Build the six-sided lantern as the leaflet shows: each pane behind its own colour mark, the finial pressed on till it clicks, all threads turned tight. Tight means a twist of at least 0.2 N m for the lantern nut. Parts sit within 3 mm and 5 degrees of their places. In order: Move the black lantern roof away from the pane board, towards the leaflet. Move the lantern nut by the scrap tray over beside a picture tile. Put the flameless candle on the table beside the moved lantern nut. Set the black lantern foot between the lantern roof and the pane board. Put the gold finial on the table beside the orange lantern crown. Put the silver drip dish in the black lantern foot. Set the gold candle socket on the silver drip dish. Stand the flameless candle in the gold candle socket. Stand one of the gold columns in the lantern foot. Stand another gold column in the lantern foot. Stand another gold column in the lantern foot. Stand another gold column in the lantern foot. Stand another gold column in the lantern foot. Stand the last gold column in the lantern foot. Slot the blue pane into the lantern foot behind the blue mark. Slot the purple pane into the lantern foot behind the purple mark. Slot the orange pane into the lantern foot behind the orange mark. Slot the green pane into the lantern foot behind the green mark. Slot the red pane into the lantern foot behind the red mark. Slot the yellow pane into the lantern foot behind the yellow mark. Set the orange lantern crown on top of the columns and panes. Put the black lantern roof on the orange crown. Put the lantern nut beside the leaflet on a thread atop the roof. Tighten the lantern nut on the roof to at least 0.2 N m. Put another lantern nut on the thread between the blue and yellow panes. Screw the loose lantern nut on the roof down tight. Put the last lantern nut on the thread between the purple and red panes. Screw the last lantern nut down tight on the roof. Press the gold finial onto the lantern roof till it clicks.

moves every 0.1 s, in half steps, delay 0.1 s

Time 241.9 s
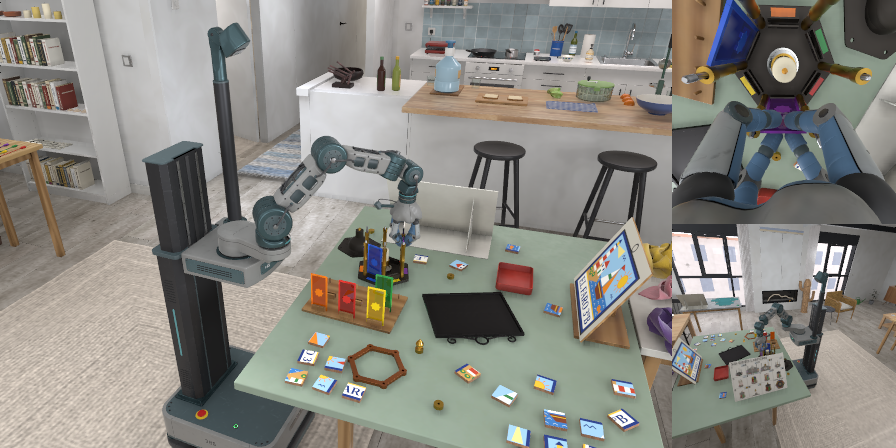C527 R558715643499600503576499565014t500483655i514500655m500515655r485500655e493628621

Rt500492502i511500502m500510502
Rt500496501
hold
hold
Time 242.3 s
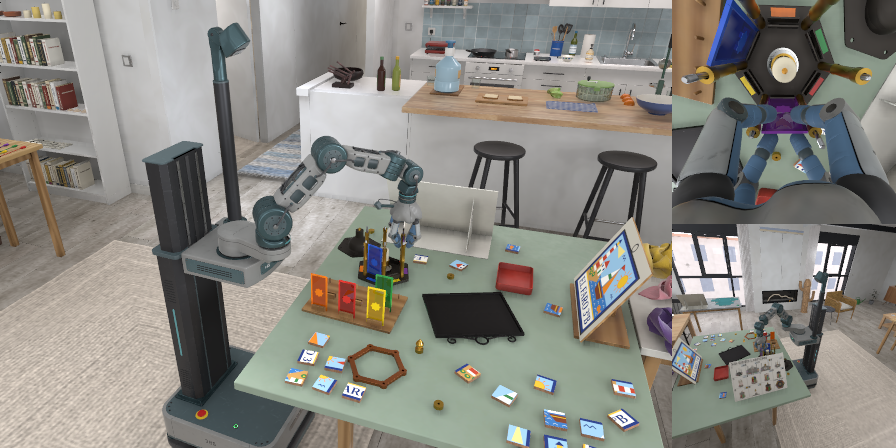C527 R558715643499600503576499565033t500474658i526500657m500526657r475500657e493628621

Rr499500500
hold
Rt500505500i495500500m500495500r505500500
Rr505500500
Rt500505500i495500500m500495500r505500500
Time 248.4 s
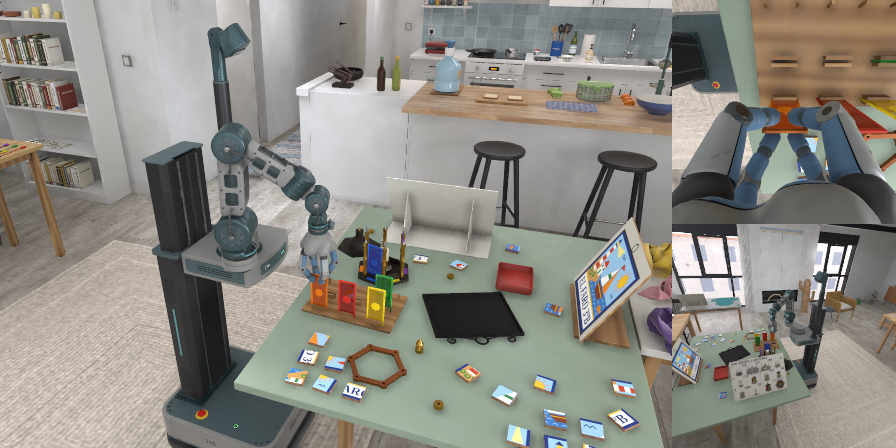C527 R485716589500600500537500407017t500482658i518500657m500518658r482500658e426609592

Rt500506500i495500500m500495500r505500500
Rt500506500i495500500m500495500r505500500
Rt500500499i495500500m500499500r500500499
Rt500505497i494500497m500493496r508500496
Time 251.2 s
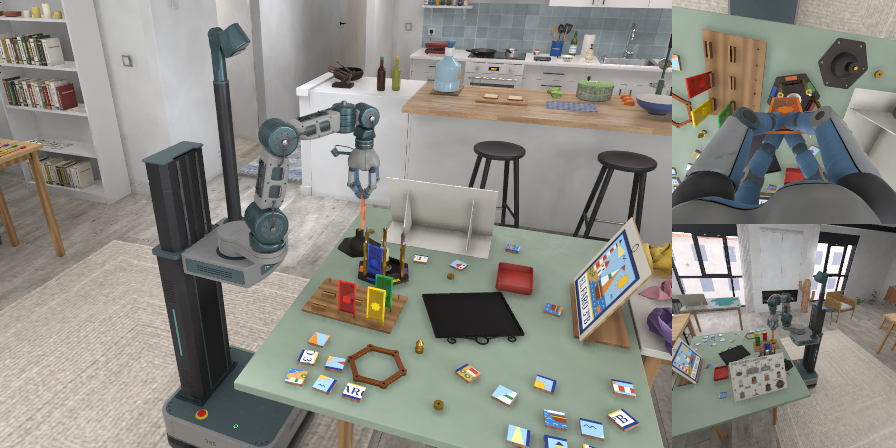C527 R523668644500600500581501559005t500489657i512500657m500513657r487500657e460611612

R513560515499492498500
R505566503501498498500
R500552500
R498528499
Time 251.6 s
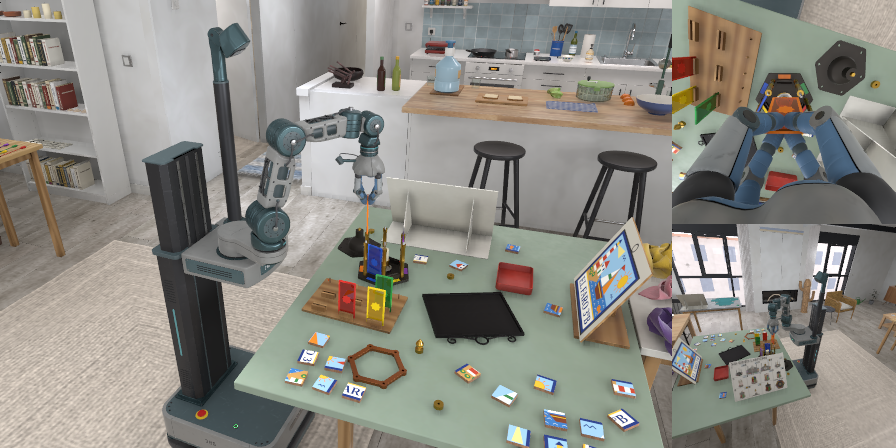C527 R525679647500600500577500564005t500489657i512500657m500513657r487500657e462612613

Rm499483491
R500500500m499483491
Rm499483491
R500502500m499483491
R499512498499502502500m499483491
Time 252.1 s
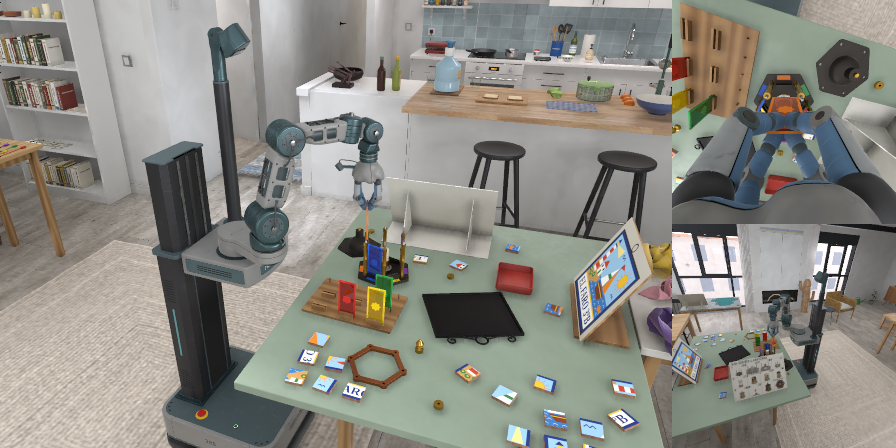C527 R525682647500600500577500563005t500489657i512500657m500513657r487500657e462612613

R501524496497502505500m499483491
R501538498m499483491
R500550500m498483490
R498562499m498483490
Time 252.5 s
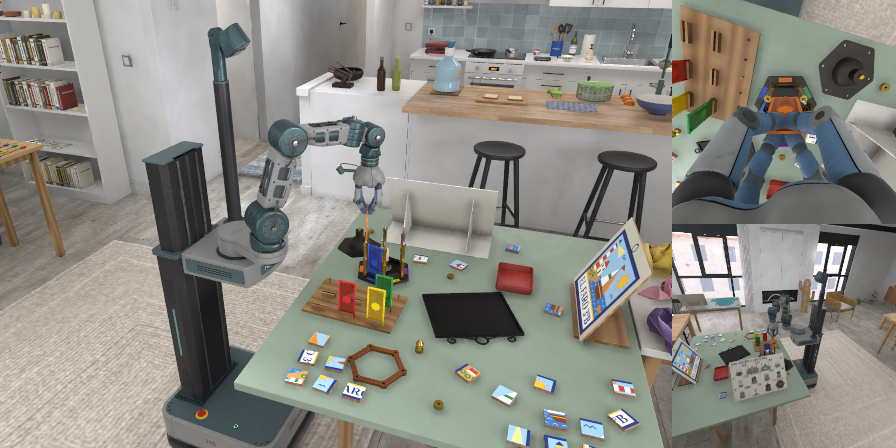C527 R525688647498600499578502563005t500489657i512500657m500513657r487500657e464613614

R499572498m498483490e513514500
R500574500m498483491
R500572500m498483491
R500558500m498483491
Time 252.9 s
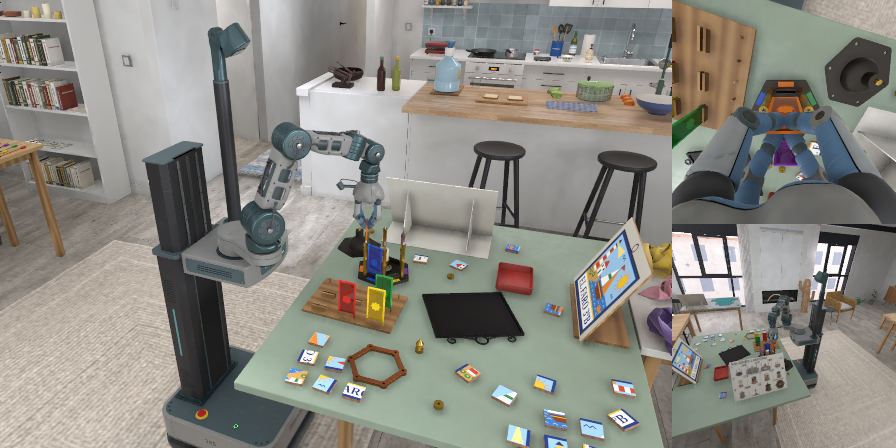C527 R525703646498600499578503563005t500489657i512500657m500513657r487500657e467616615

R500540500m498483490
R498520499m498483490
Rm498483490
Rm498483490
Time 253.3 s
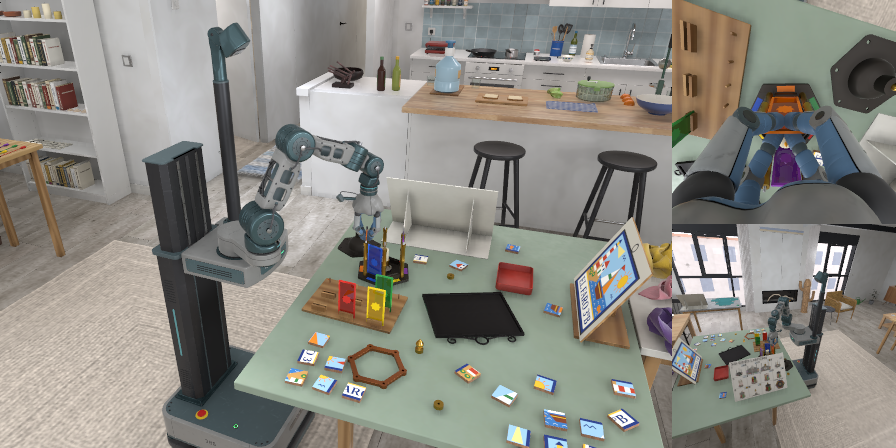C527 R525711646498600499578502563005t500489657i512500657m500513657r487500657e468617615

Rm498483490
R500500500m498483490
R500504500m498483490
R500510500m498483490
R500512500m498483490
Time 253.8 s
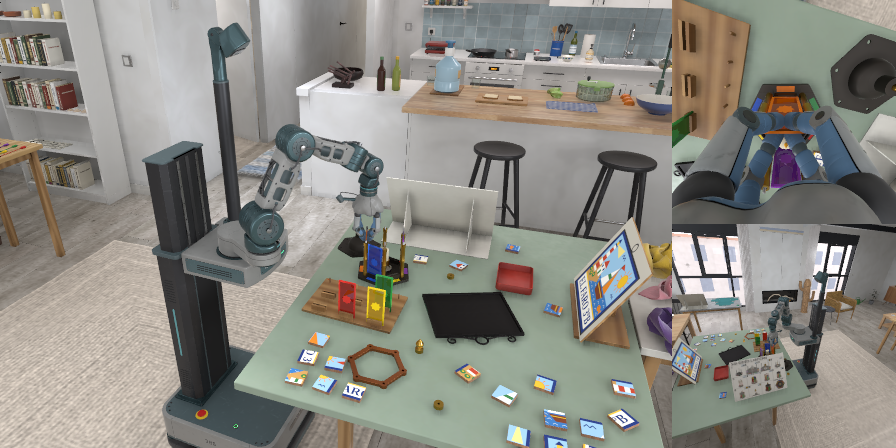C527 R525712646498600499578502563005t500489657i512500657m500513657r487500657e469617616

R500512500m498483490
R500510500m498483490
R500510500t499511494i485499491m498483490
R500510500t499511494i485499491m498483490r518499490
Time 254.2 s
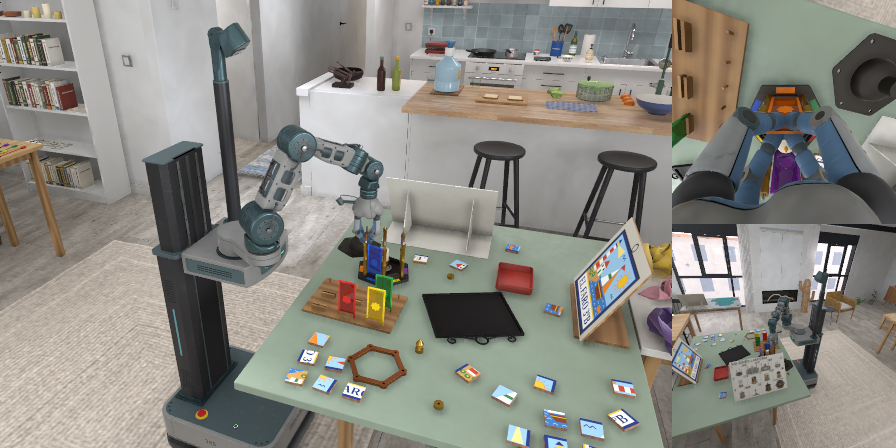C527 R525714646498600499578502563005t500488657i512500657m500513657r487500657e470617616

R500510500t499511494i485499491m498483490r518499490
R500506500m498483490r518499490
R500500500t499511494i485499491m498483490r518499490
Rt499511494i485499491m498483490r518499490
Rt499511494i485499491m498483490r518499490
Rt499511494i485499491m498483490r518499490
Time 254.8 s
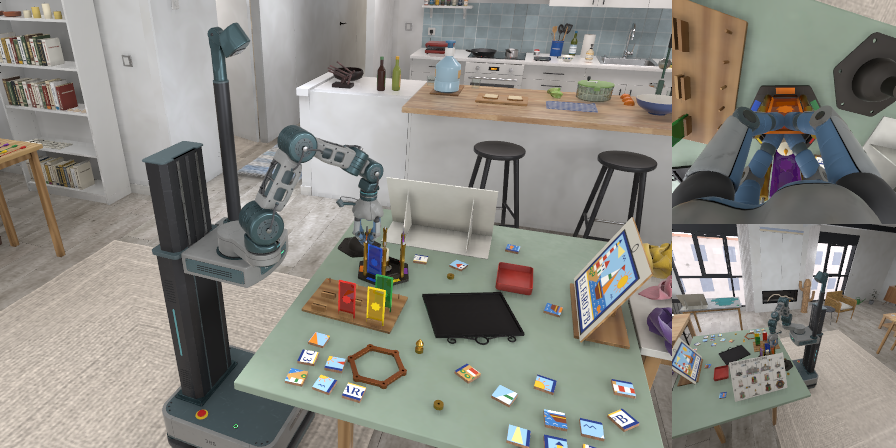C527 R525715646498600499578502563008t500487658i514500657m500514657r485500658e470618616

Rt499511494i485499491m498483490r518499490
Rt499511494i485499491m498483490r518499490
Rt499511494i485499491m498484490r517499490
Rt500505497i493500496m499492496r508500496
Rt500499500i501500500m500501500r499500500
Rt500498500i502500500m500502500r498500500
Rt500496500i504500500m500504500r496500500
Rt500493500i507500500m500506500r494500500
Rt500493500i507500500m500507500r493500500
Rt500496500i504500500m500503500r497500500
Rt500499500i501500500
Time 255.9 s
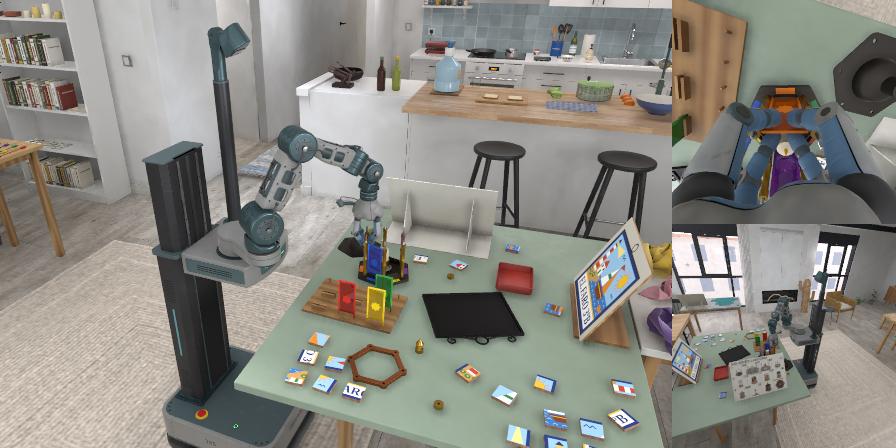C527 R525715646498600499578502563021t500480657i520500657m500520657r479500657e470618616

Rr501500500
Rt500498500i501500500m500502500r499500500
Rt500494500i506500500m500506500r494500500
hold
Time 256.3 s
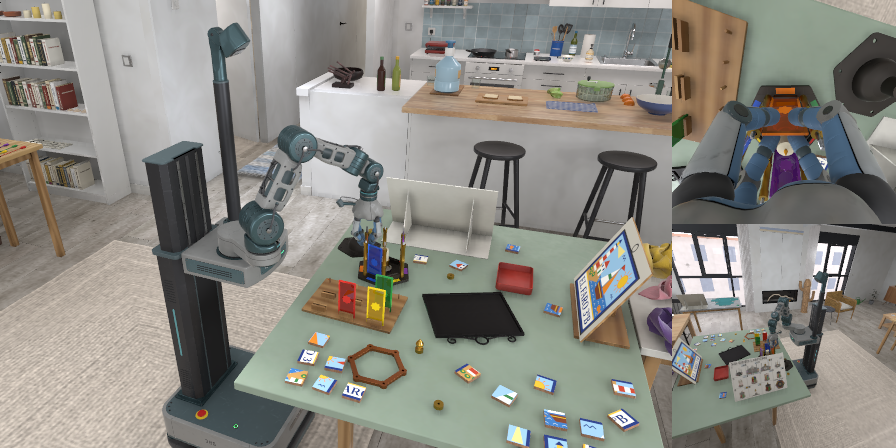C527 R525715646498600499578502563024t500478657i521500657m500521657r479500657e470618616

hold
hold
hold
hold
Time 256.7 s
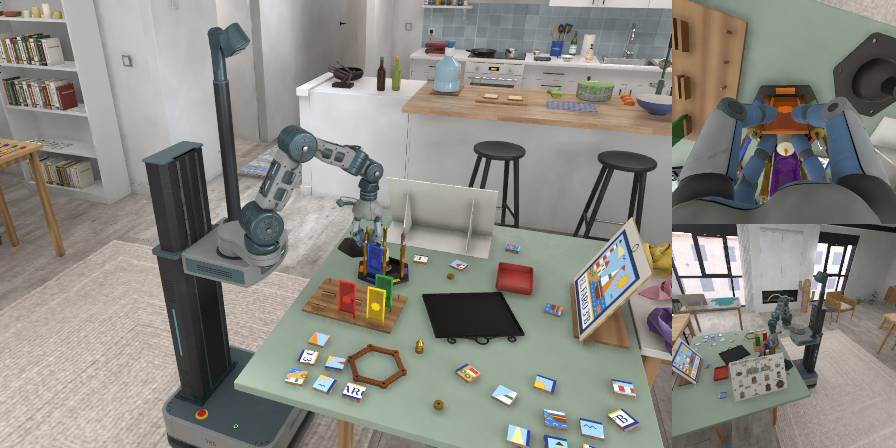C527 R525715646498600499578502563033t500474657i526500657m500526657r474500657e470618616

R500476500501500498500
R500448500
R499420498501500498500
R501408496499502498500t500504500i496500500m500496500r504500500
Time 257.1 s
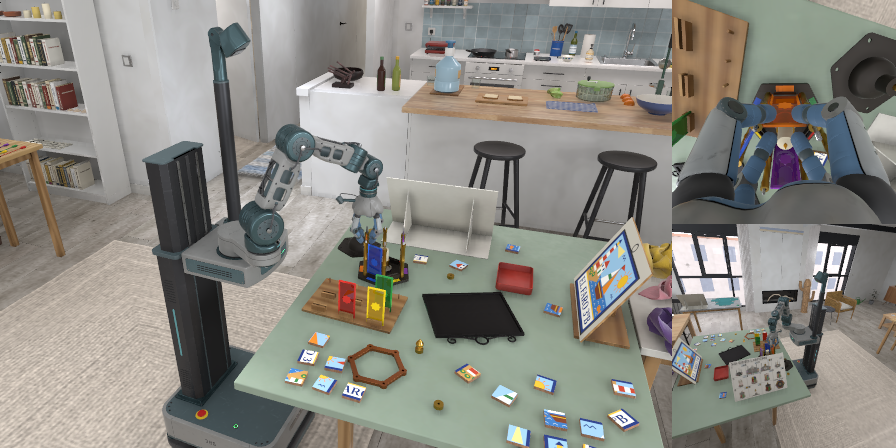C527 R525708646499600500578501563033t500474657i526500657m500526657r473500657e466615614

R503416482500516500500t500503499i496500499m500496499r505500499
R505434467500532500500t500503500i497500500m500497500r503500500
R510466449500550500500t500504499i495500499m500495498r506500498
R513496438501562502500t500501501i499500501m500499501r500500501
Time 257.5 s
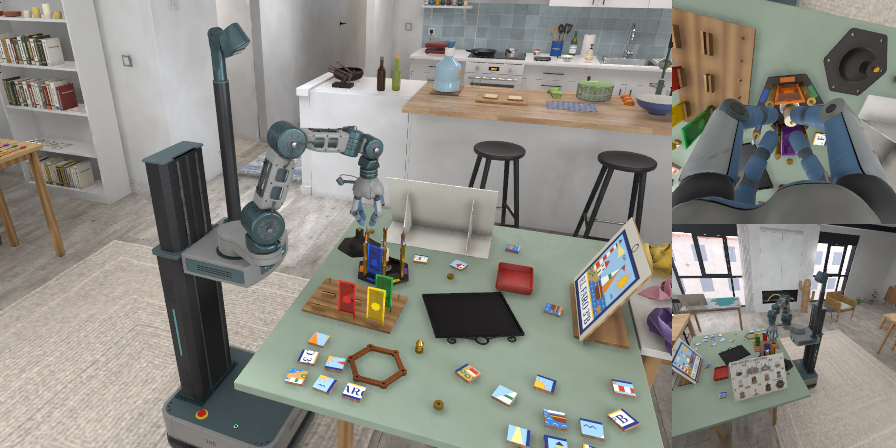C527 R526692642501600500587499549027t500477657i523500657m500523657r477500657e462613610

R513516431501568502500t500503499i496500498m500495498r506500498
R513526431500570500500t500499501i501500501m500502501r498500501
R511528432500570500500t500499500m500502501
R511528432498570501500
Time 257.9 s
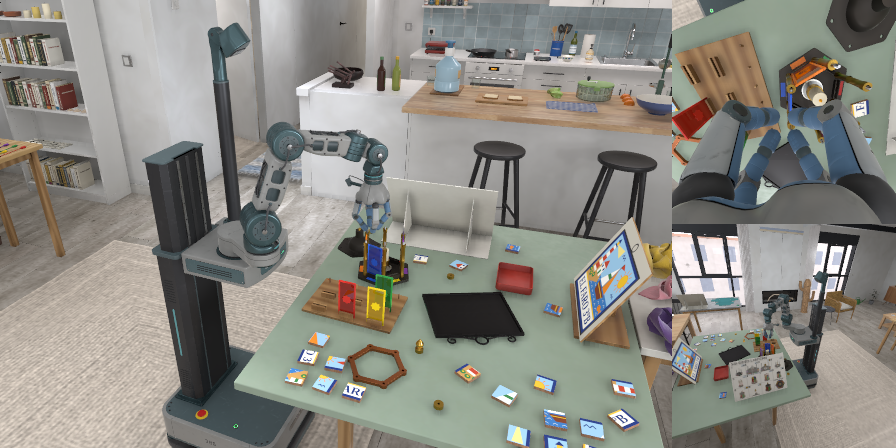C527 R529695627500600500600500500023t500479657i521500656m500521656r480500657e462613606

R513524431498568501500t500499500
R512522430500568500500
R514518429499570498500
R512516428499570498500
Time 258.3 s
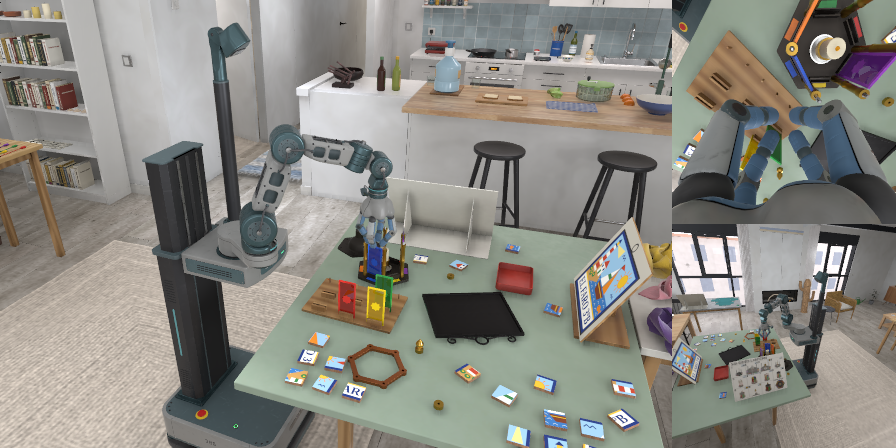C527 R532701612499600500587501451025t500478657i522500657m500522657r478500657e464614602

R512514430499570498500e507512473
R514512427500568500500
R513512425500558500500
R514514429500546500500
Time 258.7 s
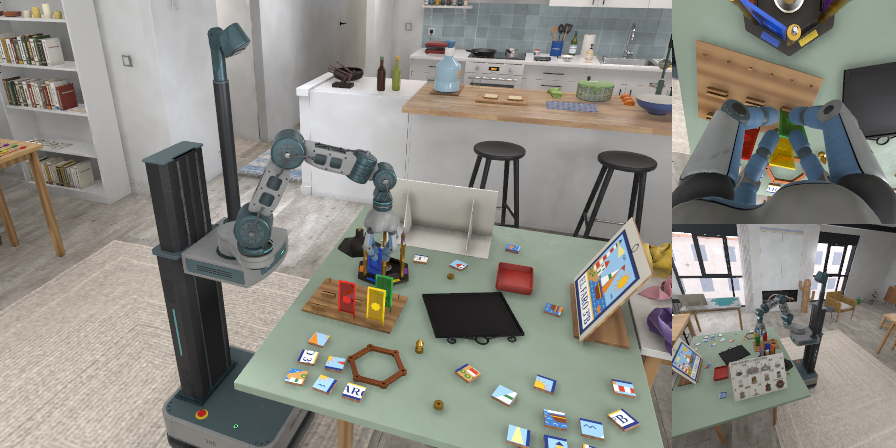C527 R534703596500600500552501414026t500478657i522500657m500522657r478500657e466616596

R510522449499526498500
R506526471
R501518489
R499506498498500501500
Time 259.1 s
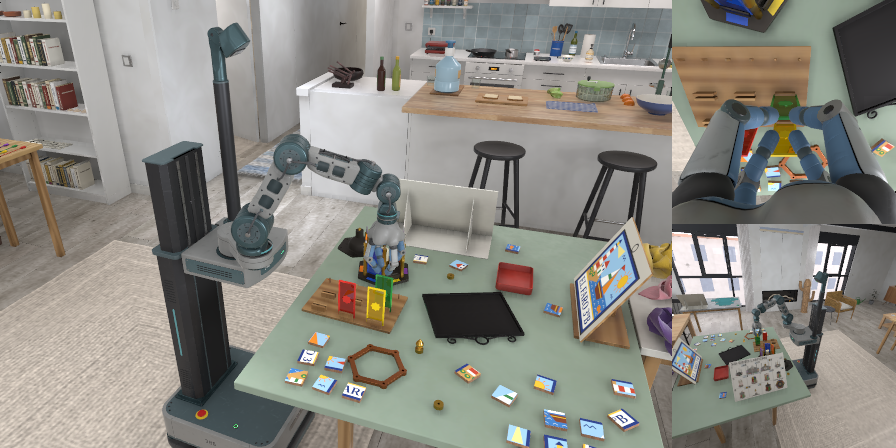C527 R536708587500600500537500407026t500478657i522500657m500522657r478500657e469618593

hold
hold
R500516500
R500532500
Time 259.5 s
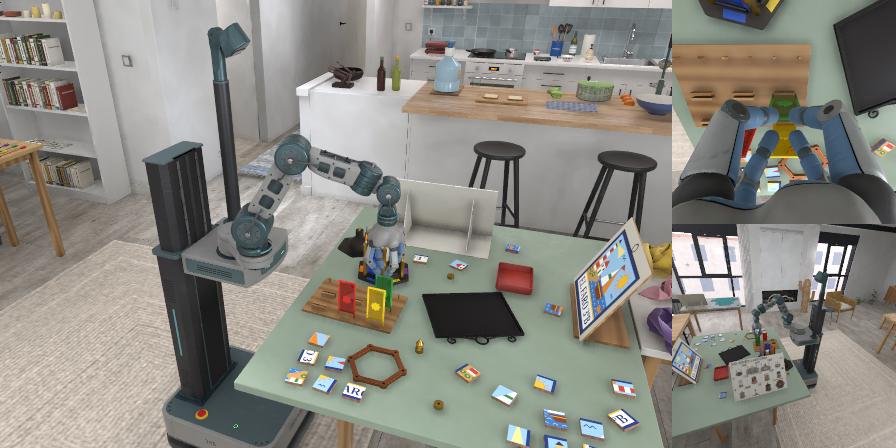C527 R536709587500600500537500407026t500478657i522500657m500522657r478500657e469618594

R500536500
R500530500
R500518500
hold
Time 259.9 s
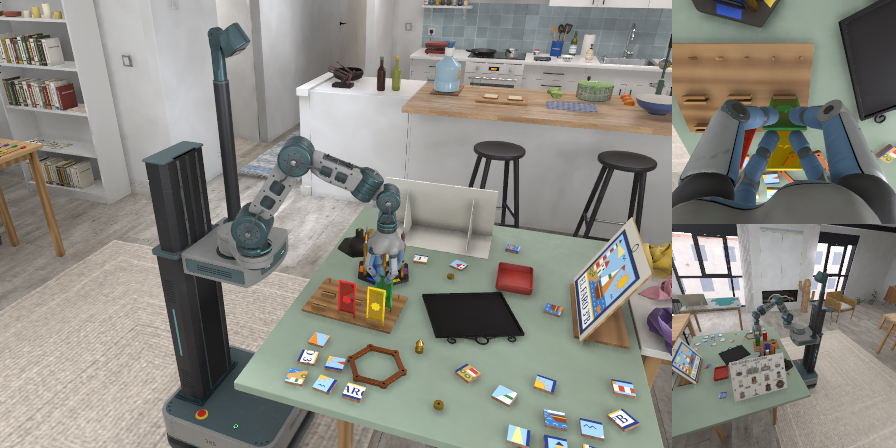C527 R536716587500600500537500407026t500478657i522500657m500522657r478500657e471620593

hold
Rt500505500i495500500m500495500r505500500
hold
Rt500505500i495500500m500495500r505500500
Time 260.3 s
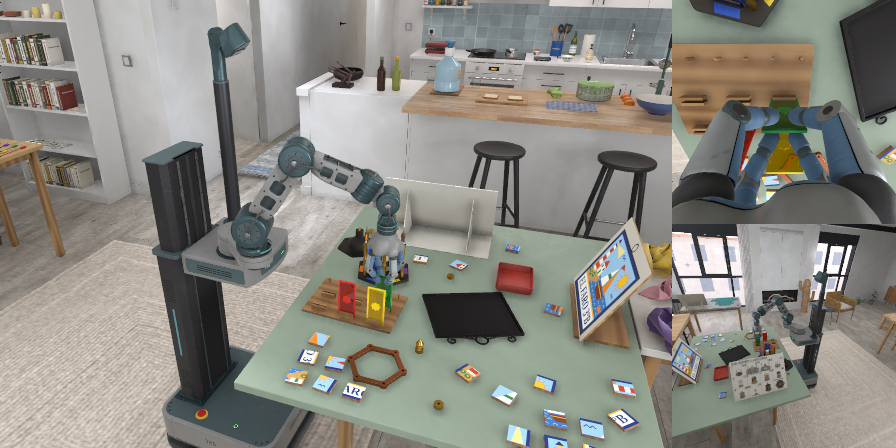C527 R536716587500600500537500407019t500481657i519500658m500519658r481500658e471620593

Rt500505500i495500500m500495500r505500500
Rt500505500i495500500m500495500r505500500
Rt500505500i495500500m500495500r505500500
Rt500501500i497500500m500499500r501500500
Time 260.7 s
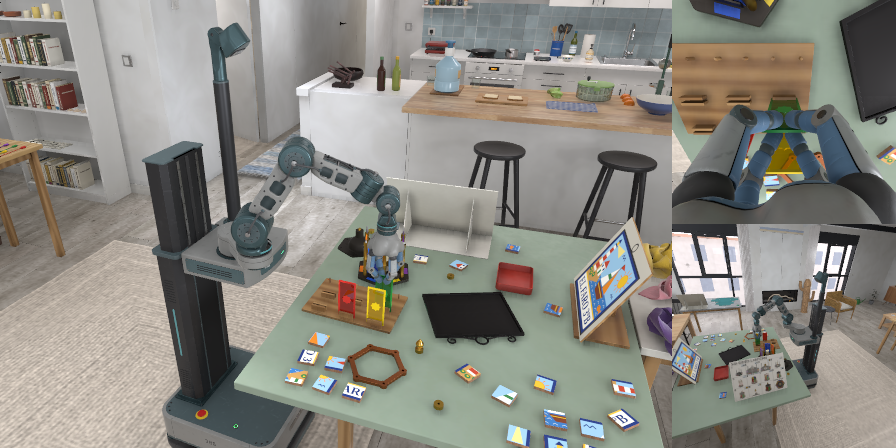C527 R536716587500600500537500407009t500486658i514500658m500515658r485500658e471620593

Rt500504497i493500496m500493496r507500496
Rt500509495i487500492m500486492r514500492
Rt500512493i482500489m500481489r519500489
hold
Rm500483490r517500490
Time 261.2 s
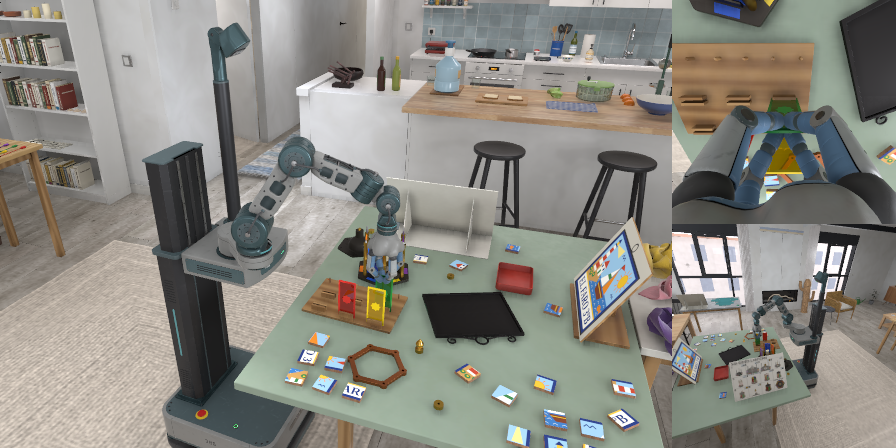C527 R536716587500600500537500407006t500488656i512500657m500513657r487500657e471620593

R500494500i484500491
R500472500
R499446504
R493422519500496500500
R488408535500488500500
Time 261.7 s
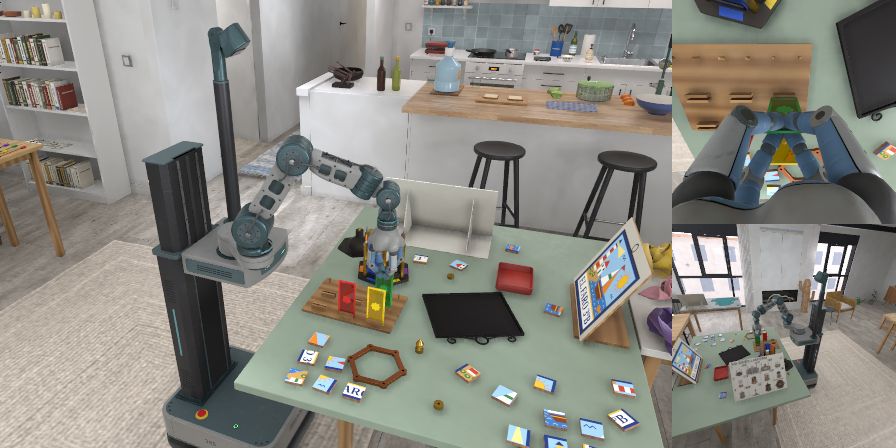C527 R536708588500600500537500407006t500488656i512500657m500513657r487500657e467617594

R479412556500480500500
R474426575501472502500
R476438588501468502500
R478446594501468502500
